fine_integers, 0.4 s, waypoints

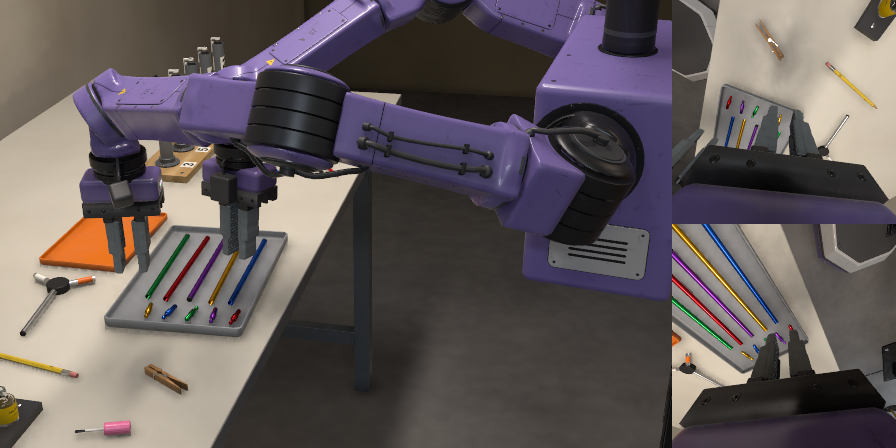R 534 107 98, 1 11 -99, -99 17 1, 17. L 620 243 130, -1 0 -100, 92 40 -1, 20. Camera -36 1165 712, 33 -83 -44, -93 -36 -2
53397,10660,9810,-19672,23412,1184,1730,61950,24320,13015,-17223,-26232,71,2000

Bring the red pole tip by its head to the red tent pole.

52881,16095,4443,-22636,20409,1601,1730,64190,22848,9714,-20086,-24179,-18,2000
